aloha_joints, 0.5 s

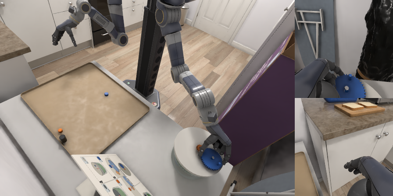R joints -65 18 70 129 -17 -90 41, 448 -198 159, 33 38 -86, 67 -74 -7, 96, tips 15 -12 123, 21 106 124, 4 106 125, -13 107 122, -28 104 102. L joints 76 43 -28 71 -4 -64 81, 382 764 137, 54 26 -80, 42 -91 -1, 55, tips 16 2 125, 15 -91 125, 7 -45 63, -10 -43 56, -22 -42 51. Torso joints 507. Base. Camera 786 674 726, -55 -37 -75, -68 72 14
[1.333, 0.748, -0.489, 1.242, -0.077, -1.116, 1.413, 0.57, 0.016, 0.002, 0.125, 0.015, -0.091, 0.125, 0.007, -0.045, 0.063, -0.010, -0.043, 0.056, -0.022, -0.042, 0.051, -1.126, 0.314, 1.213, 2.250, -0.298, -1.570, 0.715, 1.00, 0.015, -0.012, 0.123, 0.021, 0.106, 0.124, 0.004, 0.106, 0.125, -0.013, 0.107, 0.122, -0.028, 0.104, 0.102, 0.507, 0.000, 0.000, 0.000]

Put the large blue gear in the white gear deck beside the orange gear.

[1.333, 0.748, -0.489, 1.242, -0.077, -1.116, 1.413, 0.67, 0.016, 0.009, 0.125, 0.015, -0.101, 0.126, 0.007, -0.044, 0.066, -0.010, -0.042, 0.058, -0.022, -0.041, 0.052, -1.126, 0.314, 1.213, 2.250, -0.298, -1.570, 0.714, 1.00, 0.015, -0.012, 0.123, 0.021, 0.106, 0.124, 0.004, 0.106, 0.125, -0.013, 0.107, 0.122, -0.028, 0.104, 0.102, 0.507, 0.000, 0.000, 0.000]
